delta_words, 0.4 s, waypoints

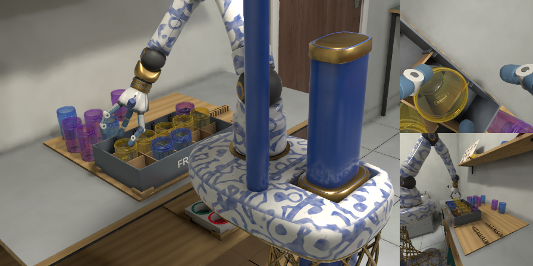R -277 649 1370, -47 84 -27, -79 -26 56, 80, tips 0 -48 147, 41 24 146, -42 25 147. Base. Camera 803, -2 43 90, 100 5 0

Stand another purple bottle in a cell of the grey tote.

R left 25 up 1 away 26 tipaway 12 tipright 21 close 2t500501500i499499501m502499500 B500500500
